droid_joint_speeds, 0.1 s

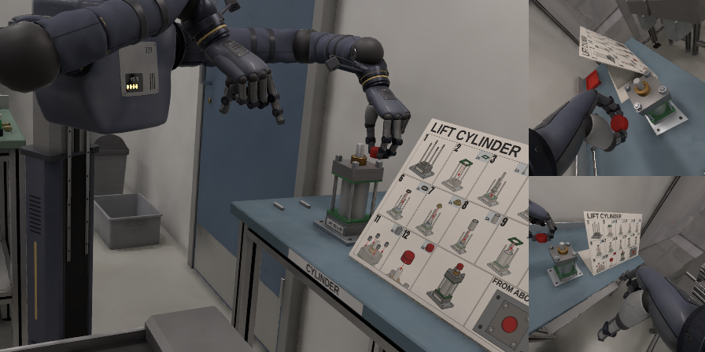R joints 90 48 -67 129 69 -90 85, 468 -108 254, 1 26 -97, 100 -5 0, 72, tips 15 -12 123, 15 106 124, 6 44 74, -10 40 66, -21 39 60. L joints 95 50 -92 94 86 -55 12, 612 198 166, 0 0 -100, -83 55 0, 25, tips 15 -26 124, 24 -65 125, 7 -67 124, -10 -43 56, -22 -42 51. Torso joints 682. Base. Camera 985 -1028 427, -45 86 -26, 87 48 9

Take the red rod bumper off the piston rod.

[-0.03, 0.01, -0.02, 0.01, -0.03, 0.02, 0.01, 0.25, 0.000, 0.000, 0.000, 0.000, 0.000, 0.000, 0.000, 0.000, 0.000, 0.000, 0.000, 0.000, 0.000, 0.000, 0.000, -0.20, 0.22, -0.27, -0.20, 0.16, 0.44, -0.49, 0.90, 0.010, -0.005, -0.002, 0.000, 0.000, 0.000, 0.000, 0.000, 0.000, 0.000, 0.000, 0.000, 0.000, 0.000, 0.000, 0.012, 0.000, 0.000, 0.00]
